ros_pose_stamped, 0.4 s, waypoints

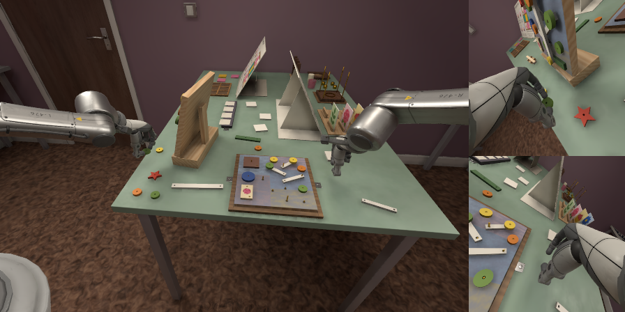R 747 -46 71, 0 0 -100, 99 13 0, 11, tips 17 31 122, 18 70 123, 7 46 79, -10 43 71. L 593 560 67, 1 1 -100, -100 0 -1, 11, tips 17 -32 122, 18 -71 123, 7 -48 70, -11 -46 62. Base. Head 23 37. Camera 136 36 526, 73 31 -61, 39 -92 0
right_pose: {position: {x: 0.7475, y: -0.0461, z: 0.0709}, orientation: {x: 0.659, y: 0.752, z: 0.001, w: 0.002}}
right_gripper: {position: 0.0107}
right_thumb: {thumb_x: 0.0166, thumb_y: 0.0314, thumb_z: 0.1219}
right_index: {index_x: 0.0178, index_y: 0.0704, index_z: 0.1233}
right_middle: {middle_x: 0.0069, middle_y: 0.0464, middle_z: 0.0793}
right_ring: {ring_x: -0.0105, ring_y: 0.0433, ring_z: 0.0713}
left_pose: {position: {x: 0.5929, y: 0.5601, z: 0.0668}, orientation: {x: -0.707, y: 0.707, z: 0.001, w: 0.005}}
left_gripper: {position: 0.0114}
left_thumb: {thumb_x: 0.0166, thumb_y: -0.0319, thumb_z: 0.1224}
left_index: {index_x: 0.0177, index_y: -0.0711, index_z: 0.1233}
left_middle: {middle_x: 0.0069, middle_y: -0.0479, middle_z: 0.0701}
left_ring: {ring_x: -0.0107, ring_y: -0.0456, ring_z: 0.0625}
base: {forward: 0.0000, left: 0.0000, turn_left: 0.000}
head: {pan: 0.397, tilt: 0.649}

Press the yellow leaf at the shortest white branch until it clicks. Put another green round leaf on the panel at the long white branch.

right_pose: {position: {x: 0.7221, y: -0.1337, z: 0.0666}, orientation: {x: 0.700, y: 0.714, z: -0.001, w: 0.000}}
right_gripper: {position: 0.0111}
right_thumb: {thumb_x: 0.0166, thumb_y: 0.0314, thumb_z: 0.1221}
right_index: {index_x: 0.0175, index_y: 0.0697, index_z: 0.1234}
right_middle: {middle_x: 0.0071, middle_y: 0.0469, middle_z: 0.0795}
right_ring: {ring_x: -0.0105, ring_y: 0.0437, ring_z: 0.0708}
left_pose: {position: {x: 0.5404, y: 0.4817, z: 0.0743}, orientation: {x: -0.695, y: 0.719, z: 0.000, w: -0.001}}
left_gripper: {position: 0.0000}
left_thumb: {thumb_x: 0.0166, thumb_y: -0.0365, thumb_z: 0.1211}
left_index: {index_x: 0.0180, index_y: -0.0663, index_z: 0.1216}
left_middle: {middle_x: 0.0069, middle_y: -0.0479, middle_z: 0.0700}
left_ring: {ring_x: -0.0107, ring_y: -0.0448, ring_z: 0.0631}
base: {forward: 0.0000, left: -0.0001, turn_left: 0.000}
head: {pan: 0.396, tilt: 0.650}
